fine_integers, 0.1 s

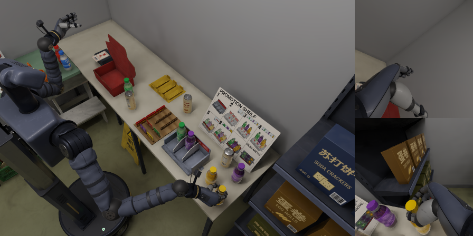R 386 -761 154, 80 -15 -58, -18 -98 1, 15, tips 15 26 124, 15 68 125, 6 44 67, -9 40 59, -21 40 54. L 547 331 543, 92 -40 5, -40 -92 -1, 96, tips 15 12 123, 21 -106 124, 4 -106 125, -13 -107 122, -28 -104 102. Base. Camera -70 -867 1272, 47 38 -80, 62 -78 -1
38635,-76111,15353,27039,-2422,13978,1488,1484,2610,12423,1513,6804,12511,635,4393,6663,-943,4032,5910,-2115,3974,5360,54660,33101,54321,19430,-4112,20446,9600,1503,1196,12309,2111,-10564,12424,399,-10618,12530,-1256,-10691,12154,-2815,-10437,10222,0,0,0

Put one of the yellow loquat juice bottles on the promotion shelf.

38582,-76050,15939,27018,-2483,13962,56,1612,4203,11978,1719,5293,12104,633,4393,6464,-949,4087,5790,-2103,4049,5250,54653,33109,54315,19427,-4108,20445,9600,1501,1195,12310,2112,-10562,12425,399,-10616,12531,-1257,-10692,12153,-2815,-10436,10223,-1,-1,4
